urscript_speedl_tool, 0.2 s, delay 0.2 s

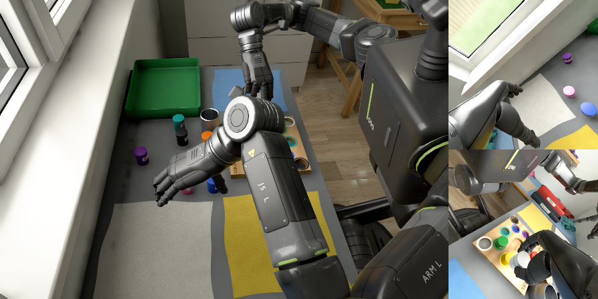R 106 570 721, -1 100 0, 29 0 -96, 27, tips 15 25 124, 24 66 126, 6 67 125, -10 43 56, -22 41 51. L -59 510 359, 0 100 0, 100 0 2, 96, tips 15 12 123, 21 -106 124, 4 -106 125, -13 -107 122, -28 -104 102. Base. Camera 687, 0 74 67, 100 0 0

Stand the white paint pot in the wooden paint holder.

speedl(in_tool([0.133, 0.052, 0.011, -0.01, 0.01, -0.51]), a=5) # right
rq_move(224) # right
set_thumb([0.000, 0.000, 0.000]) # right
set_index([0.000, 0.000, 0.000]) # right
set_middle([0.000, 0.000, 0.000]) # right
set_ring([0.000, 0.000, 0.000]) # right
set_little([0.000, 0.000, 0.000]) # right
speedl(in_tool([0.000, 0.000, 0.000, 0.00, 0.00, 0.00]), a=5) # left
rq_move(0) # left
set_thumb([0.000, 0.000, 0.000]) # left
set_index([0.000, 0.000, 0.000]) # left
set_middle([0.000, 0.000, 0.000]) # left
set_ring([0.000, 0.000, 0.000]) # left
set_little([0.000, 0.000, 0.000]) # left
set_base([0.000, 0.000, 0.00])
